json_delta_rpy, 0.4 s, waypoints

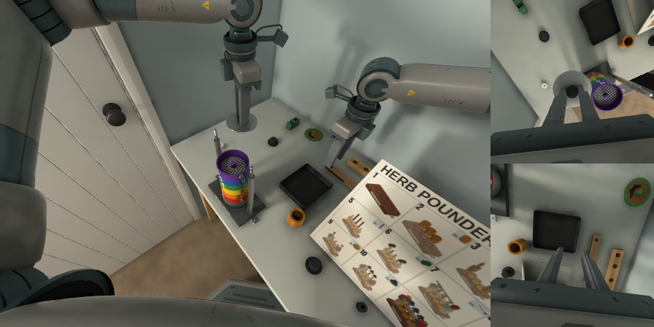R 554 -209 142, -1 0 -100, 72 -69 -1, 42. L 566 81 263, 1 0 -100, -89 -46 -1, 25. Base. Head 8 52. Camera 131 9 620, 61 9 -79, 14 -99 0

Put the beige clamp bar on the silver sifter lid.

{"right": {"position": {"x": 13.0, "y": -88.8, "z": -43.9}, "rotation": {"roll": -0.1, "pitch": -0.3, "yaw": -0.8}}, "left": {"position": {"x": -92.5, "y": 0.2, "z": 2.2}, "rotation": {"roll": 0.0, "pitch": 0.4, "yaw": 0.5}, "grip": 0.15}}
